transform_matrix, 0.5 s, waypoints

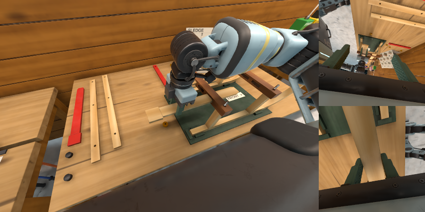R 407 -169 188, 0 1 -100, -100 -1 0, 42. L 429 358 373, 0 -71 -71, 100 -1 0, 96. Base. Head -20 52. Camera 195 -26 515, 58 -21 -79, -34 -94 0
right matrix: 0.006 -1.000 0.001 0.407 -1.000 -0.006 0.009 -0.169 -0.009 -0.001 -1.000 0.188; gripper: 0.042
left matrix: 0.005 1.000 -0.002 0.429 0.706 -0.005 -0.708 0.358 -0.708 0.002 -0.706 0.373; gripper: 0.096
base: 0.000 0.000 0.000
head: -0.348 0.908

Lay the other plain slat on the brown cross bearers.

right matrix: -0.002 -1.000 -0.001 0.408 -1.000 0.002 -0.002 -0.255 0.002 0.001 -1.000 0.188; gripper: 0.032
left matrix: 0.005 1.000 -0.003 0.429 0.707 -0.006 -0.707 0.357 -0.707 0.002 -0.707 0.373
